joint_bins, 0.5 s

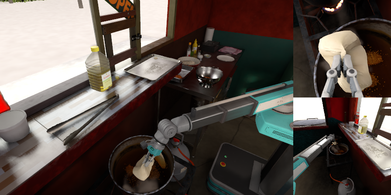R joints -57 167 167 13 -53 158, 532 797 937, 18 60 -78, 96 -28 0, 2. Torso joints 589. Camera 271 1164 1628, 47 -67 -57, -82 -57 0

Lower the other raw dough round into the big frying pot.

128 127 127 131 132 126 18 88
